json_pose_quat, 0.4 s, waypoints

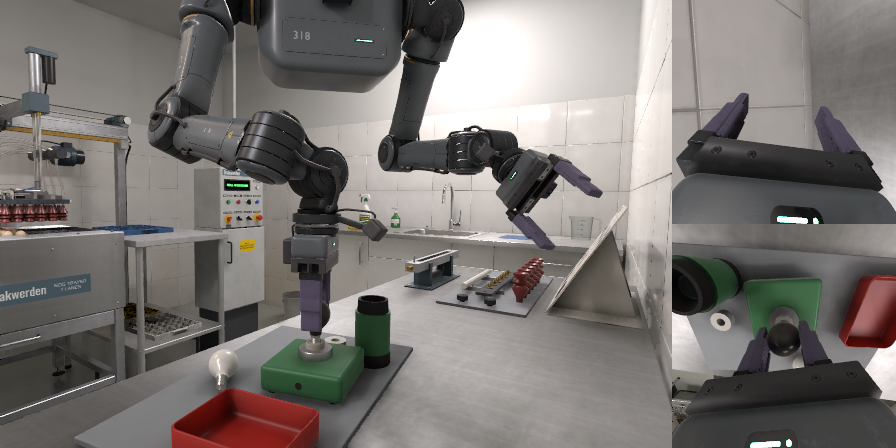R 383 -78 105, 0 0 -100, 93 -36 0, 42. L 415 301 254, 81 11 -58, -54 -26 -80, 94. Base. Camera 957 -158 282, -98 18 -7, 18 98 1
{"right": {"position": [0.383, -0.078, 0.105], "rotation": [0.001, 0.824, 0.566, -0.001], "gripper": 0.042}, "left": {"position": [0.415, 0.301, 0.254], "rotation": [0.317, -0.721, 0.520, -0.330], "gripper": 0.094}, "base": [0.000, 0.000, 0.000]}

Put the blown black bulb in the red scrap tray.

{"right": {"position": [0.383, -0.078, 0.109], "rotation": [0.001, 0.761, 0.648, -0.001], "gripper": 0.036}}
